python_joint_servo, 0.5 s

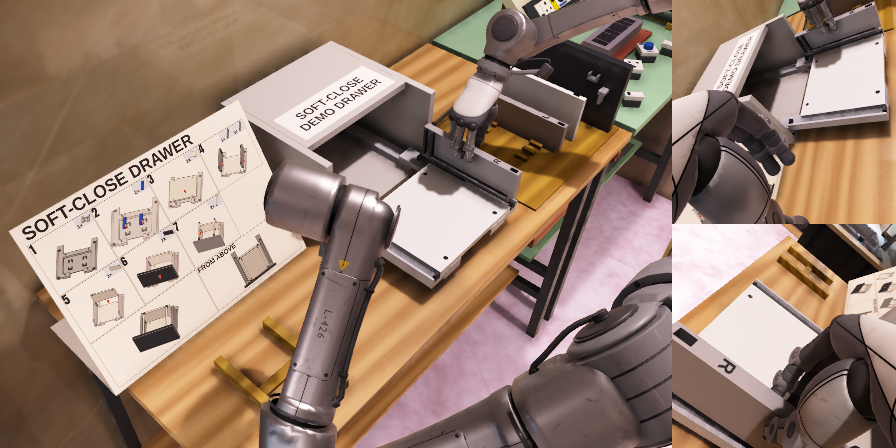R joints 73 73 -100 89 -38 48 89, 567 -280 127, 0 0 -100, -1 100 0, 10, tips 16 37 134, 25 64 135, 6 63 136, -11 47 60. L joints 32 46 -10 139 73 -97 12, 503 193 263, 0 0 -100, -56 83 0, 46, tips 13 -20 134, 25 -82 136, 6 -82 135, -11 -82 131. Torso joints 779. Base. Camera 66 668 976, 47 -52 -71, -74 -67 0
right.servo_j([1.271, 1.276, -1.738, 1.557, -0.661, 0.833, 1.552])
right.gripper.move(0.010)
right.move_thumb(0.016, 0.037, 0.134)
right.move_index(0.025, 0.064, 0.135)
right.move_middle(0.006, 0.063, 0.136)
right.move_ring(-0.011, 0.047, 0.060)
left.servo_j([0.557, 0.795, -0.177, 2.430, 1.278, -1.692, 0.209])
left.gripper.move(0.046)
left.move_thumb(0.013, -0.020, 0.134)
left.move_index(0.025, -0.082, 0.136)
left.move_middle(0.006, -0.082, 0.135)
left.move_ring(-0.011, -0.082, 0.131)
torso.move(0.779)
base.move(0.000, 0.000, 0.000)

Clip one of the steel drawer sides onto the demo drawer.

right.servo_j([1.234, 1.276, -1.714, 1.546, -0.635, 0.838, 1.486])
right.gripper.move(0.000)
right.move_thumb(0.016, 0.059, 0.126)
right.move_index(0.023, 0.054, 0.132)
right.move_middle(0.006, 0.050, 0.129)
right.move_ring(-0.011, 0.046, 0.060)
left.move_thumb(0.014, -0.019, 0.134)
